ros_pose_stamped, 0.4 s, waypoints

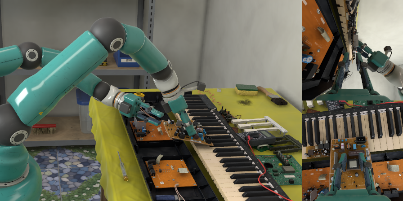R 596 -433 874, 32 -37 -87, -76 -65 -1, 34. L 590 -307 874, 11 -98 -19, 13 -18 97, 19. Camera -640 -1065 1502, 78 50 -36, 56 -83 6
right_pose: {position: {x: 0.5962, y: -0.4327, z: 0.8736}, orientation: {x: 0.880, y: -0.403, z: 0.230, w: 0.102}}
right_gripper: {position: 0.0344}
left_pose: {position: {x: 0.5902, y: -0.3073, z: 0.8739}, orientation: {x: 0.767, y: 0.085, z: -0.002, w: 0.635}}
left_gripper: {position: 0.0194}

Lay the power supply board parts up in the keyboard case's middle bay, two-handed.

right_pose: {position: {x: 0.5961, y: -0.4329, z: 0.8733}, orientation: {x: 0.880, y: -0.403, z: 0.228, w: 0.102}}
right_gripper: {position: 0.0000}
left_pose: {position: {x: 0.5913, y: -0.3233, z: 0.8708}, orientation: {x: 0.765, y: 0.090, z: -0.002, w: 0.638}}
left_gripper: {position: 0.0004}
